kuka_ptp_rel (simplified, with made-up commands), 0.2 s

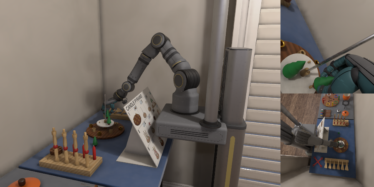R joints 42 41 29 118 -19 -15 -27, 526 -64 102, 17 -11 -98, 94 31 13, 13, tips 11 25 104, 20 51 105, 4 51 106. Torso joints 589. Base. Camera -5 1032 537, 27 -93 -25, -96 -28 0

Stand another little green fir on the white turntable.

PTP_REL {A1 0.41, A2 0.14, A3 0.34, A4 0.00, A5 -0.41, A6 0.10, A7 0.07}
GRIP(0.1)
